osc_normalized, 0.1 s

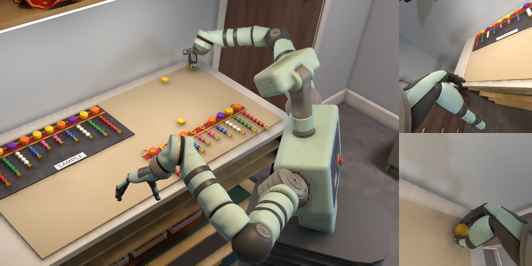R 604 -583 22, 0 0 -100, 50 -87 0, 22, tips 13 21 104, 18 55 105, 4 57 105. L 476 373 182, 0 0 -100, -96 -29 0, 81, tips 13 10 103, 18 -89 104, 3 -90 105. Base. Camera 112 1371 1227, 17 -77 -61, -96 -28 9

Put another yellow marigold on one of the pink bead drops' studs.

[-0.003, 0.005, 0.041, 0.000, 0.000, 0.000, 0.82, 0.000, 0.000, 0.000, 0.000, 0.000, 0.000, 0.000, 0.000, 0.000, 0.000, 0.000, 0.000, 0.000, 0.000, 0.000, -1.00, 0.000, 0.000, 0.000, 0.000, 0.000, 0.000, 0.000, 0.000, 0.000, 0.000, 0.000, 0.000]
